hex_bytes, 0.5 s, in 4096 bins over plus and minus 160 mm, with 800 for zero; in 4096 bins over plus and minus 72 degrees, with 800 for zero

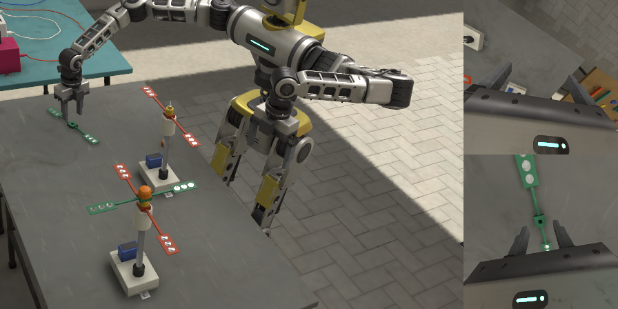R -383 1126 1650, 0 100 0, 65 0 76, 48. L 226 858 1193, 0 100 0, 73 0 -68, 110. Base. Camera 1177, 9 59 80, 99 -15 0

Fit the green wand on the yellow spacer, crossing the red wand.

80E7F38547FE7FD80B8FC800800800800800800000800800800
